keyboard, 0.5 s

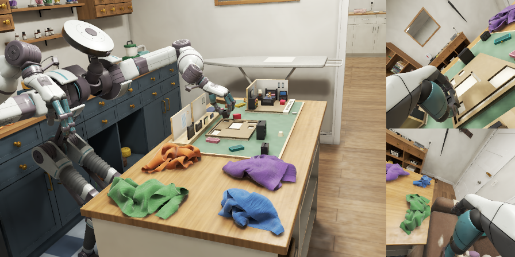R -455 370 1138, 1 100 0, 68 -1 -73, 119, tips 21 -14 152, 30 130 154, 6 130 155. L 121 585 1850, 26 96 10, -90 20 39, 25, tips 22 -35 153, 34 -80 154, 9 -80 154. Base. Camera 670, -2 34 94, 100 7 0

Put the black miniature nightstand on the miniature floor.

L> a1 f5 s1 e1 x15
